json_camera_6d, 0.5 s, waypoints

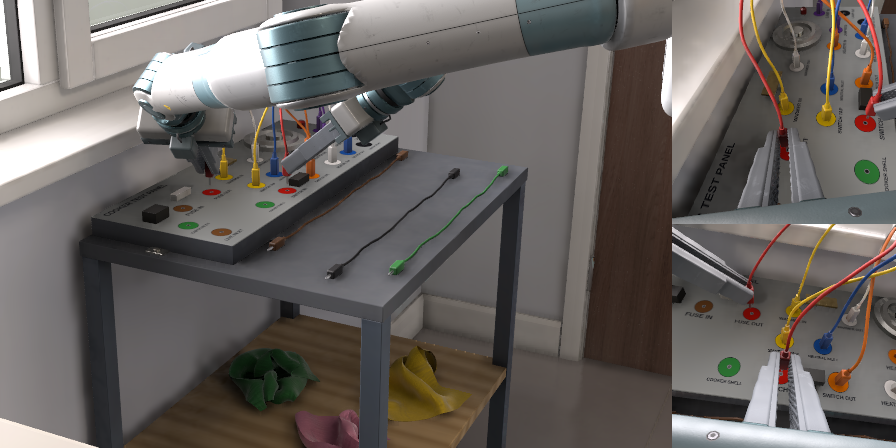R -63 -95 1712, -68 49 55, 44 -33 84, 11. L -195 -91 1694, 9 34 94, 99 5 -12, 11. Base. Camera 1394, 1 -93 -36
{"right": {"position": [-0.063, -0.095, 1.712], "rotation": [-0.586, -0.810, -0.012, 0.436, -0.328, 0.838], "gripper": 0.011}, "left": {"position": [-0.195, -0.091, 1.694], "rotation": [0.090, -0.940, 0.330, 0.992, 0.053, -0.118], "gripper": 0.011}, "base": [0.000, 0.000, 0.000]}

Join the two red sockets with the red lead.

{"right": {"position": [-0.064, -0.092, 1.713], "rotation": [-0.586, -0.810, -0.014, 0.433, -0.328, 0.840], "gripper": 0.000}, "left": {"position": [-0.194, -0.088, 1.695], "rotation": [0.090, -0.940, 0.330, 0.992, 0.053, -0.117], "gripper": 0.000}, "base": [0.000, 0.000, 0.000]}
